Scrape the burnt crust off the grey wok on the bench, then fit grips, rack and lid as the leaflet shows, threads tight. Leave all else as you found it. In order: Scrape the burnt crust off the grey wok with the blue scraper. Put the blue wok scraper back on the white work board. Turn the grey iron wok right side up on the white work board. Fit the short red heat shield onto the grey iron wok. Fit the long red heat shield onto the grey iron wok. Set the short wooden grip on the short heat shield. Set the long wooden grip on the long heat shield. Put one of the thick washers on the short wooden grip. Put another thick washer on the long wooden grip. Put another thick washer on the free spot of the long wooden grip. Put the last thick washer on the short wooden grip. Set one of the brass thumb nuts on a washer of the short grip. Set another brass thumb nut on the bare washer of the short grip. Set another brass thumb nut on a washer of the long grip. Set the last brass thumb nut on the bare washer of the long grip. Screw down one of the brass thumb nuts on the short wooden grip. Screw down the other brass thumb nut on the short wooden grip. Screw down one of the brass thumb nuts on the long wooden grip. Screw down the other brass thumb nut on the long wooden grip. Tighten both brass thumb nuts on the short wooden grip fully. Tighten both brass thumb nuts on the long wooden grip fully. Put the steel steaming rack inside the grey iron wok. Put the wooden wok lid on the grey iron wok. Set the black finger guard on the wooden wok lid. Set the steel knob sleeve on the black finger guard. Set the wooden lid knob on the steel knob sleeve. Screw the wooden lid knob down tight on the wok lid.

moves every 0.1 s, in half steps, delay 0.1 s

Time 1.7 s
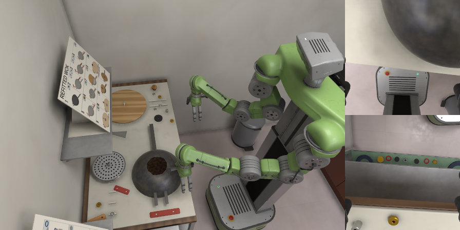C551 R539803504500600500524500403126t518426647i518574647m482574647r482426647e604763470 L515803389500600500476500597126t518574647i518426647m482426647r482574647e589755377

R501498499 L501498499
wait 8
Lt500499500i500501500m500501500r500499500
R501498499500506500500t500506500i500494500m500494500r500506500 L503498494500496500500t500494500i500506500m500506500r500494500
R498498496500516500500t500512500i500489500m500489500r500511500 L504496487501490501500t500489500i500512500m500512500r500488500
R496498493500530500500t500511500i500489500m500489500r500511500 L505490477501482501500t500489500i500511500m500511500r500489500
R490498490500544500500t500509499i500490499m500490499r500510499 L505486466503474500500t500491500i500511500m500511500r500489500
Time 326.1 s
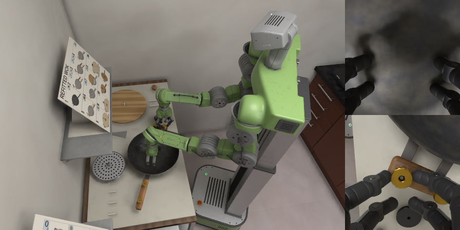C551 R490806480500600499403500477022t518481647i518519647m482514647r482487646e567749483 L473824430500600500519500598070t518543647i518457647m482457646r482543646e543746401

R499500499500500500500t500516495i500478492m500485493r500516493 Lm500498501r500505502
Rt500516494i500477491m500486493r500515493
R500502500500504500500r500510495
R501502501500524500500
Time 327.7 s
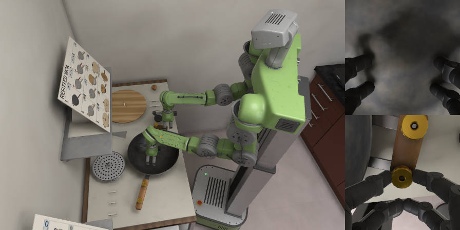C551 R496806476500600500509500600020t518482647i518518647m482508643r482494643e572742482 L473824430500600500519500598070t518543647i518457647m482457647r482543647e543746401

R499502499500510500500t500498500i500502500m500502500r500498500
R497500503500478500500t500498500i500502500m500502500r500498500
R497500509500450500500t500495500i500505500m500507501r500492501
R496500513500422500500t500496499i500504499m500510502r500488502
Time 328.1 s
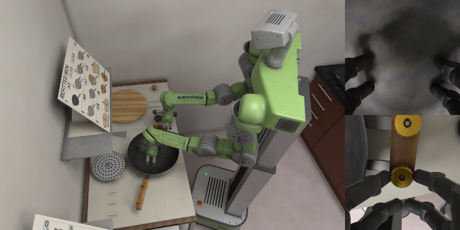C551 R496806476500600500499500600026t518479647i518521647m482511644r482491644e572742482 L473824430500600500519500598070t518543647i518457647m482457647r482543647e543746401

R495500514500404500500t500498499i500502499m500510502r500489502
R492500514500394500500m500507502r500492502e493522504 Le504508498
R491502513500392500500t500501500m500504501
R488502510500392500500m500503501r500497501
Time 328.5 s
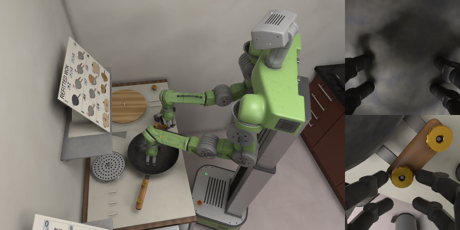C551 R495806479500600499441500581030t518477646i518523647m482520646r482480646e572745483 L473824430500600500519500598070t518543647i518457647m482457647r482543647e543746401

R483500509501394501500 Lr500506501
R483500506501394501500
R483500503500396500500t500503500i500497500m500498500r500502500
R484500502500410500500t500508500i500492500m500492500r500508500
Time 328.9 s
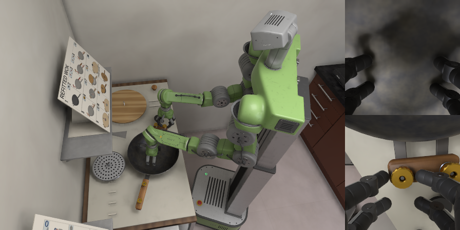C551 R492806480500600499400500510028t518478647i518522646m482522646r482478646e568748483 L473824430500600500519500598070t518543647i518457647m482457647r482543647e543746401

R489500500500430500500t500501500i500498500m500498500r500502500
R493502499500458500500t500505498i500492497m500492497r500508497
R496502499t500510496i500485494m500487495r500513495
Rt500514495i500481492m500483493r500517493
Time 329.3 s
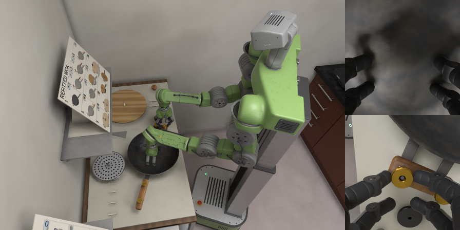C551 R490806480500600499403500476020t518482646i518518646m482512644r482488644e567749483 L473824430500600500519500598070t518543647i518457647m482457647r482543647e543746401

R500500500500502500500t500513495
Rt500514495i500480493m500492497r500508497
R500500500500506500500
R503500500500526500500
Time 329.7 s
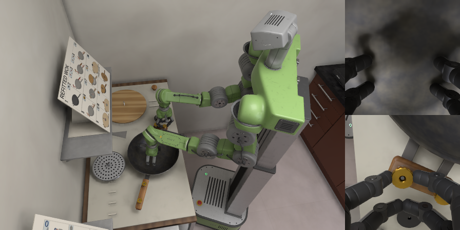C551 R490806480500600499403500477019t518483646i518518646m482506642r482494642e567749483 L473824430500600500519500598070t518543647i518457647m482457647r482543647e543746401

R506500500500550500500i500480492
R510500498501576499500
R514500497501594499500e514492500
R514500494500604500500e516496498 Lm500497501
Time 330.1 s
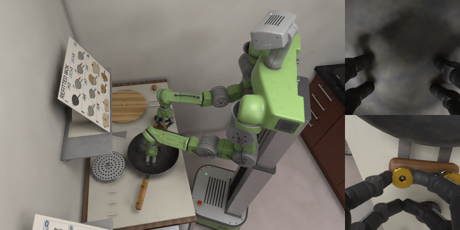C551 R492806480500600500402500517018t518483646i518518646m482506642r482494642e568748483 L473824430500600500519500598070t518543647i518457647m482457647r482543647e543746401

R512502493500608500500
R511502488499608499500
R509502487499608499500
R505500486500606500500
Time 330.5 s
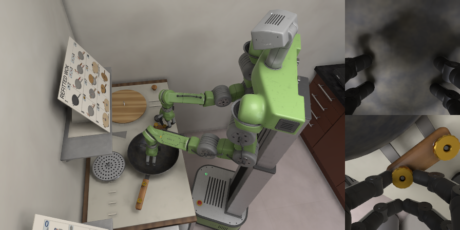C551 R495806479500600500440500580018t518483646i518518646m482506642r482494642e571746483 L473824430500600500519500598070t518543647i518457647m482457647r482543647e543745401

R504500484500604500500t500510496i500485494m500494497r500506497
R501502487500590500500t500504498i500495498m500498499r500502499 Li500498501
R500502489499570499500t500499500i500501500m500501500r500499500
R498500493499540499500t500499500i500501500m500501500r500499500
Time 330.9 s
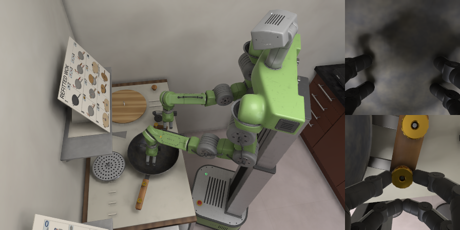C551 R496806476500600500503500600020t518482646i518518646m482506642r482494642e572743482 L473824430500600500519500598070t518543647i518457647m482457647r482543647e543745401

R497500497500512500500t500499500i500502500m500502500r500498500 Li500498500m500497500
R497500503500478500500t500498500i500502500m500502500r500498500
R497500509500448500500t500496500i500504500m500504500r500496500
R496500513500422500500t500497500i500503500m500506501r500494501e500518503 Le504506498
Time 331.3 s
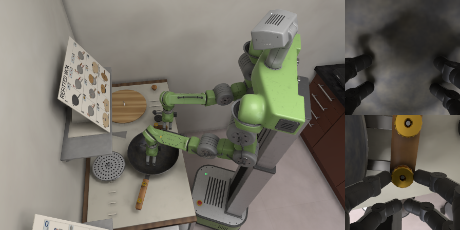C551 R496806476500600500498500600026t518479646i518521646m482509642r482491643e572742482 L473824430500600500519500598071t518543647i518457646m482457646r482543646e543745401

R495502514500404500500i500501500m500509503r500491503 Le501516499
R493502516500396500500m500509503r500491503
R489500514500394500500m500507502r500493502 Lr500507501
R486500512501392501500t501500500m500505501r500495501 Lm500498501
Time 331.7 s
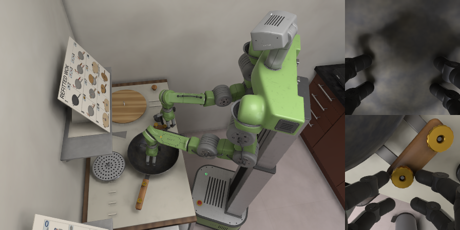C551 R495806479500600499441500581029t518478646i518522646m482518645r482482645e571745483 L473824430500600500519500598071t518543647i518457646m482457646r482543646e543746401

R486502509501392501500m500503501r500497501
R483502506500394500500
R483500503500396500500t500503500i500498500m500499501r500501501
R484500502500410500500t500508500i500492500m500493500r500507500
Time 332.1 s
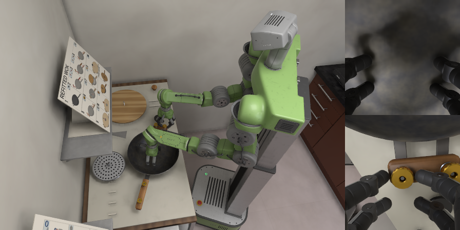C551 R492806480500600500402500519028t519478646i518522646m482522646r482478646e569748483 L473824430500600500519500598070t518543647i518457646m482457646r482543646e543746401

R489502500500430500500t500501500i500498500m500498500r500502500
R493500499500460500500t500505498i500491497m500491497r500509497 Li500499501
R496500499500484500500t500510496i500485494m500486494r500514494
Rt500514494i500481492m500482492r500518492 Lm500497502
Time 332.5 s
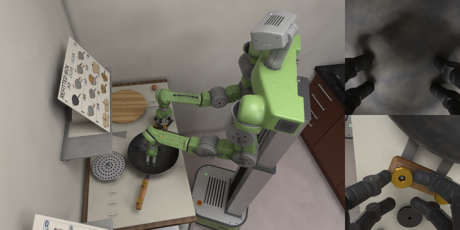C551 R490806480500600499403500477021t519481646i518519646m482515645r482485645e567749483 L473824430500600500519500598070t518543647i518457646m482457646r482543646e543746401

Rm500488495r500512495
Rt499514495i500480493m500492498r500508498 Li500498501
Rt499511496i500483494m500496499r500504499 Lm500497501
R497500500t500507498i500489497m500501501r500499501
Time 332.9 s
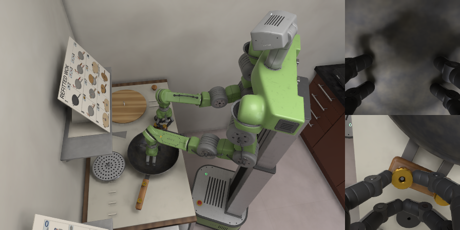C551 R490806480500600499403500477019t518483646i518518646m482506642r482494642e567749483 L473824430500600499519501598070t518543647i518457647m482457647r482543646e543746401

R496502502t500506498i500492497m500503501r500497501
hold
Li500498500
Rt500509498i500490497m500499500r500501500
Rt500510497i500488496m500496499r500504499
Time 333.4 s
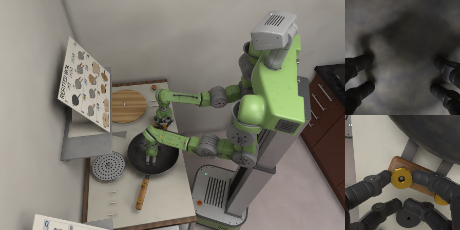C551 R490806480500600499403500477020t519482646i518518646m482509643r482491643e566749483 L473824430499600500519501598070t518543647i518457647m482457647r482543646e543746401

R500500500500512500500t500512495i500485494m500494497r500506497
R504500501500536500500t500513495i500483494m500493497r500507497
R510500501500566500500t500514494i500481492m500492496r500508496e511498500
R513500498500590500500e514498500
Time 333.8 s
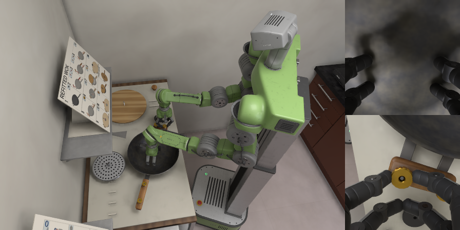C551 R491806481500600499400500500019t519483646i518517646m482506642r482494642e568748483 L473824430500600500519500598070t518543647i518457647m482457647r482543646e543746401

R514500497500602500500t500512495i500484494m500495498r500505498 Le504514498
R512500493500606500500t500513495i500482493m500494497r500506497 Lm500496501
R512500490499608499500i500481493m500493497r500507497 Li500497500
R509500487499608499500 Lm500496500
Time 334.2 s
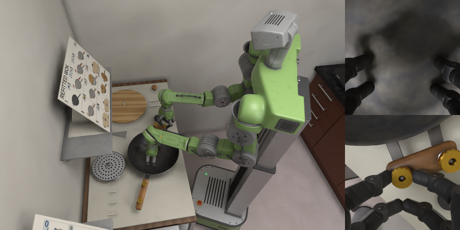C551 R494806480499600500420500560018t519483646i518517646m482506642r482494642e570747483 L473824430500600500519500598070t518543647i518457647m482457647r482543646e543746401

R507500487500606500500 Lr500506502
R504500484501606499500
R502500486499598499500t500507498i500490497m500496499r500504499 Li500499500
R500500486499584499500t500501500i500499500m500499500r500501500
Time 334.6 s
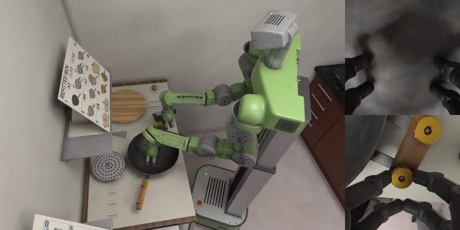C551 R496806477500600500490500600019t518483646i518517646m482506643r482494643e572743482 L473824430500600500519500598071t518543647i518456646m482457646r482543647e543746401

R500500492500556500500t500499500i500501500m500501500r500499500 Lr500507501
R498500496500526500500t500499500i500502500m500502500r500498500
R499502501500494500500t500498499i500502499m500502499r500498499
R497502506500462500500t500497500i500503500m500503500r500497500e499514501 Li500500501e504506498
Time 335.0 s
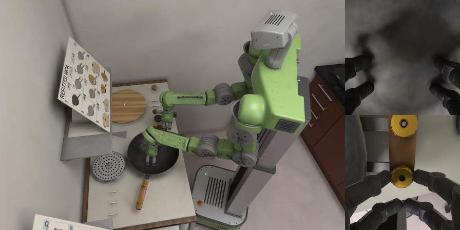C551 R496806476500600500513500599023t518481647i518520646m482508643r482492643e572741482 L473824430500600501519500598071t518543647i518456646m482457646r482543647e543746401

R499502510500434500500t500497500m500503500r500497500
R496500513500412500500m500509502r500491502 Lm500497501
R493500516500398500500m500510503r500490503 Lr500507501
R489500514500394500500m500509503r500491503
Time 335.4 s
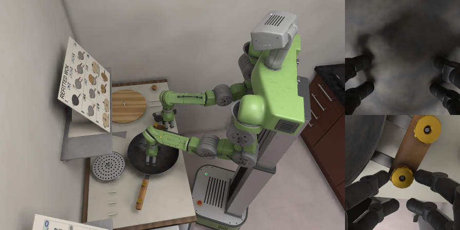C551 R495806478500600500466500594028t518478647i518522647m482514644r482486644e572744483 L473824430500600500519500598071t518543647i518456647m482457646r482543647e543746401

R489502512500392500500m500506502r500494502
R486500509500392500500
R486502509501394501500i500501500
R483500506501394501500
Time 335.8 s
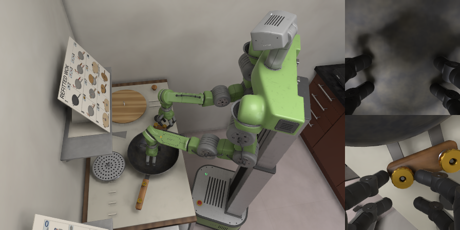C551 R493806480500600500411500545028t518478647i518522647m482521646r482479646e570746483 L473824430500600500519500598071t518543647i518456647m482457646r482543647e543746401

R483502503500402500500t500505500i500495500m500495500r500505500
R486500500500418500500t500510500i500490500m500491500r500509500 Li500501500
R490500499500444500500t500503499i500495499m500495499r500505499
Rt500507496i500489495m500491496r500509496
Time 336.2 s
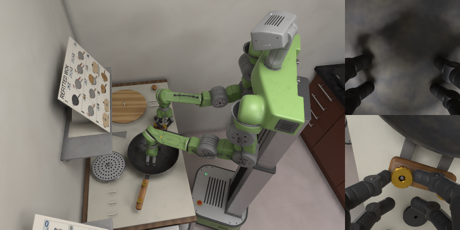C551 R490806481500600500401500483021t519482647i518519647m482516646r482484646e567748483 L473824430500600500519500598071t518543647i518457646m482457646r482543647e543746401

Rt500512494i500481491m500486493r500514493
Rt500513495m500486494r500514494 Li500501501
Rt500513495i500481492 Lm500496502
hold
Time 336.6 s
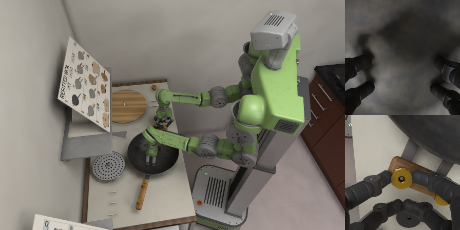C551 R490806480500600500403500477019t519482646i518517646m482506642r482494642e567749483 L473824430500600500519500598071t518543647i518457647m482457646r482543647e543746401

R501500501500514500500
R504500501500536500500 Lm500496501
R508500500500564500500e510502501 Lr500506501e504508498
R513500498500586500500
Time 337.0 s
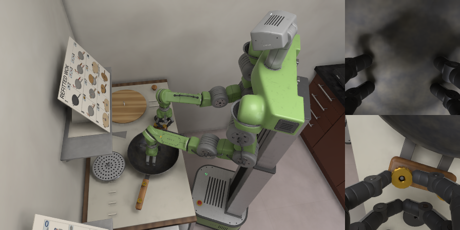C551 R491806481500600500400500501019t518483646i518517646m482506642r482494642e568748483 L473824430500600500519500598070t518543647i518457647m482457647r482543647e543746401

R514500497499602499500t500509497i500487495m500499500r500501500 Li500501500
R512500493499606499500t500510497i500485495m500497500r500503500
R512500490499608499500t500512496i500483494m500495498r500505498
R511500488500608500500t500513495i500481492m500492496r500508496 Lm500495500
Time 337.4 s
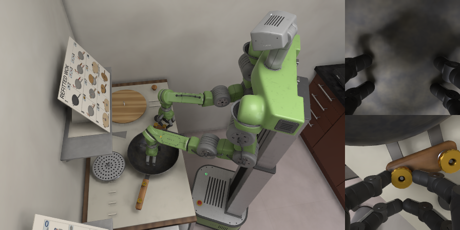C551 R494806479500600500426500567019t518483646i518518646m482506643r482494643e571746483 L473824430500600500519500598071t518543647i518457647m482457647r482543647e543746401

R508500486500606500500
R504500484500606500500m500493497r500507497e504488496 Li500501500
R502500486499598499500t500506498i500490497m500497499r500503499e501490496
R500500486499582499500t500499500i500499500m500500501r500500501e500490497 Li500501500e504512498
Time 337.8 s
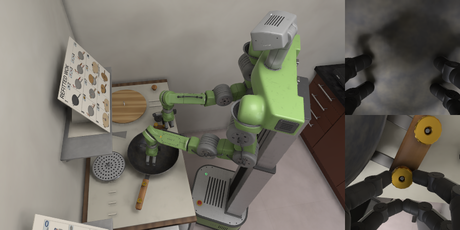C551 R495806477500600500482500598018t518483646i518517646m482506642r482494642e572744483 L473824430500600500519500598071t518543647i518457647m482457646r482543646e543746401

R498500490500556500500i500501500m500501500r500499500e500492497 Lr500506501
R498502496500526500500t500499500i500501500m500502500r500498500e501498499
R499500501500494500500t500498500i500502500 Li500502500
R500500506500464500500t500497500i500503500m500503500r500497500
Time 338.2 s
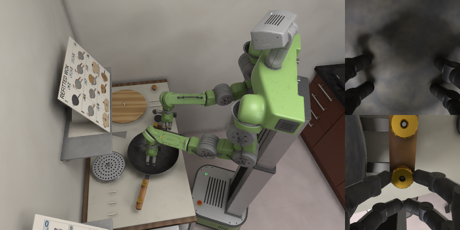C551 R496806476500600500513500599023t518481646i518520647m482508643r482492643e572742482 L473824430500600500519500598071t518543647i518457646m482457646r482543646e543746401

R499500510500434500500t500497500m500503500r500497500
R496502513500410500500t500499500m500509502r500491502
R493502516500398500500t500499500m500510503r500490503
R491502516500394500500m500509503r500491503
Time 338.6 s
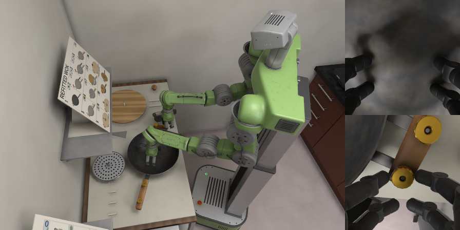C551 R495806478500600500466500594028t518478646i518522647m482514644r482486644e572744483 L473824430500600500519500598071t518543647i518457646m482457646r482543646e543746401

R488500513500394500500m500506502r500494502e489520503 Le504506498
R486500509501394501500
R485502508501392501500
R483500506500392500500m500501500r500499500
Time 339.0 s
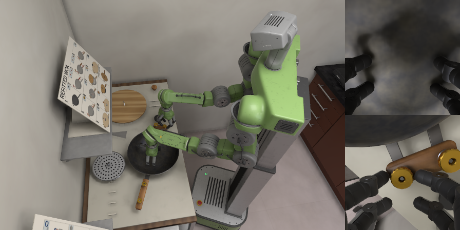C551 R493806480499600500407500537028t518478646i518522647m482521646r482479646e569748483 L473824430500600500519500598071t518543647i518457646m482457646r482543646e543746401

R483500503500402500500t500505500i500494500m500495500r500505500
R487500499500418500500t500510500i500490500m500495500r500505500 Li500503501
R490500499500444500500t500507500i500495500r500505500
Rt500498500i500500499m500495500r500505500 Lm500496502
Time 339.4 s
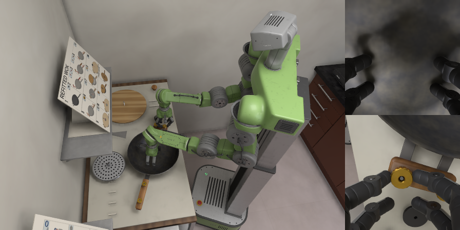C551 R490806480500600499402500479021t518482647i518519648m482517646r482483646e566749483 L473824430500600500519500598071t518543647i518457647m482457646r482543646e543746401

R497502500500494500500i500500499r500505500
Rt500503499i500497499m500499500r500501500
Rt500510497i500489497m500494497r500506497
Rt500514495i500482493m500487494r500513494
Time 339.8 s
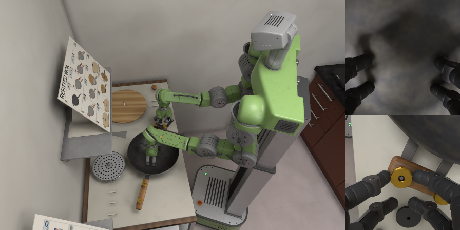C551 R490806481500600499403500477022t518481647i518519647m482514646r482486646e566749483 L473824430500600500519501598070t518543647i518457647m482457647r482543646e543746401

R500500500500504500500t500516494i500478491m500483492r500517492 Lm500495501r500505502
R506500500500524500500m500488495r500512495 Li500502500
R508500500500550500500m500491496r500509496
R513500498501578499500i500478491 Lm500496500r500505501
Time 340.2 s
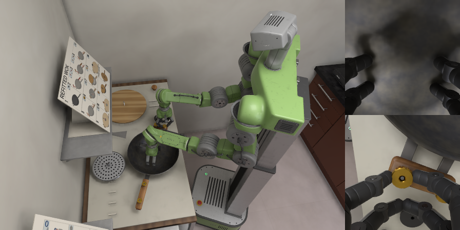C551 R491806481499600499400499493018t518483646i518517646m482506643r482495643e568749483 L473824430500600500519500598070t518543647i518457647m482457647r482543647e543745401

R514500497501596499500
R514500494500606500500e516490498
R514500491499608499500e516492498 Li500502500e504514498
R512500490499608499500e513492498
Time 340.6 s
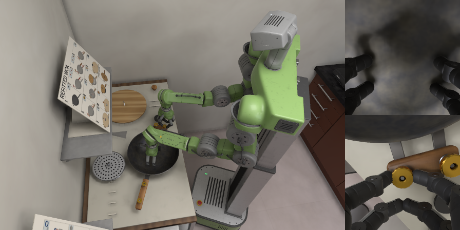C551 R494806480500600500415500552018t518483646i518517647m482506643r482495643e570747483 L473824430500600500519500598070t518543647i518457647m482457647r482543647e543745401

R509502487500606500500
R507500484500606500500
R505500483500604500500t500511496i500483494m500493497r500507497
R502500486499590499500t500504499i500494498m500498499r500502499 Li500501500
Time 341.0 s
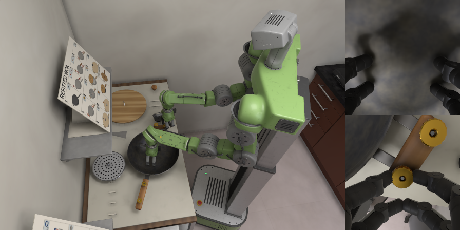C551 R496806477500600500482500598018t518483646i518518647m482506643r482494643e572744482 L473824430500600500519500598070t518543647i518457647m482457646r482543647e543746401

R500500489499572499500t500499500i500501500m500501500r500499500
R498502493500540500500t500499500m500501500r500499500
R499502499500510500500t500498500i500502500m500502500r500498500
R499500504500478500500t500498500i500502500m500502500r500498500
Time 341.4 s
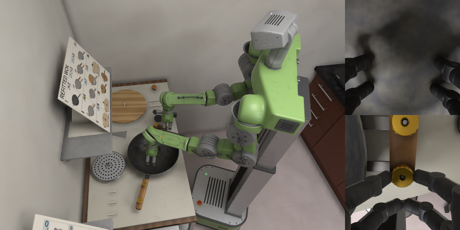C551 R496806475500600500515500599022t518482647i518519647m482508643r482493643e572742482 L473824430500600500519500598070t518543647i518457646m482457646r482543647e543746401

R497500509500450500500t500495500i500504500m500507501r500493501
R498500511500422500500t500497500i500503500m500510502r500489502
R495500514500404500500i500501500m500510503r500489503 Lm500497501
R492500514500394500500m500508502r500492502
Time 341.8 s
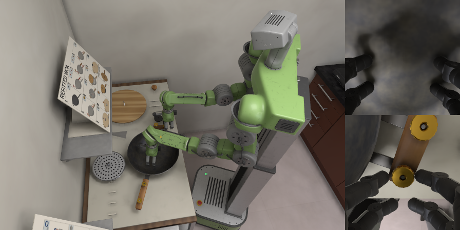C551 R496806477500600500475500597029t518477647i518523647m482516645r482485645e572743482 L473824430500600500519500598070t518543647i518457646m482457646r482543647e543746401

R489502514500392500500r500495501
R489502512500392500500t501500500
R486500509500394500500
R485500508500394500500m500501501 Lr500505501
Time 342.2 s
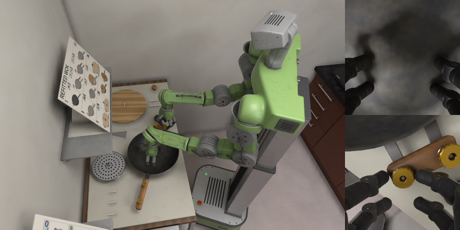C551 R494806480500600500411500545029t519477647i518522647m482521646r482478646e570746483 L473824430500600500519500598070t518543647i518457646m482457646r482543647e543746401

R482500505501396501500t500504500i500496500m500498501r500502501
R484502502501410501500t500506499i500494499m500492500r500508500
R487502499500428500500t500506500i500494500m500494500r500510500
R493500499500458500500t500505500i500499500m500494500r500506500 Li500500501
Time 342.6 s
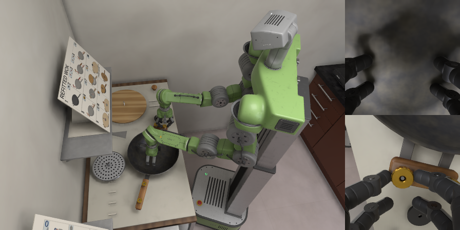C551 R491806481500600500401500489022t519481647i518519647m482518647r482482647e568748483 L473824430500600500519500598070t518543647i518457646m482457646r482543647e543746401

Rt500501499i500497499m500499499r500501499
R500500500500500500500t500506497i500489496m500492497r500506497
R499500499t500510496i500481493m500486494r500513494
Rt500513495i500477491m500483493r500516493e500512500 Le504506498
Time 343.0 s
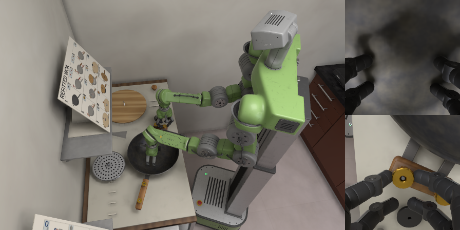C551 R490806481500600500403500477020t519483646i518519647m482511645r482489645e567748483 L473824430500600500519500598070t518543647i518457647m482457647r482543647e543746401

R500500500500506500500
R503500500500524500500t500514494r500510495
R507500501500548500500 Lm500498501
R511500500499576499500
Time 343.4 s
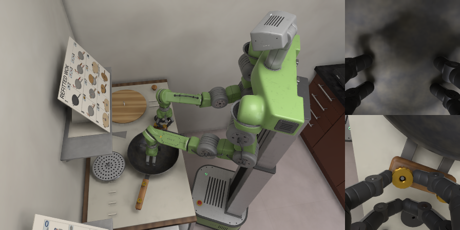C551 R491806481499600500400499494018t519483646i518518647m482506643r482494643e568749483 L473824430500600500519500598070t518543647i518457647m482457647r482543647e543745401

R514500497499596499500t500510497i500485495m500496499r500504499
R514500494500604500500t500511496i500482493m500494497r500506497
R514500491500606500500t500513495i500480492m500492496r500508496
R511500488499608499500t500514494i500478491m500490495r500510495e511488497 Li500499500
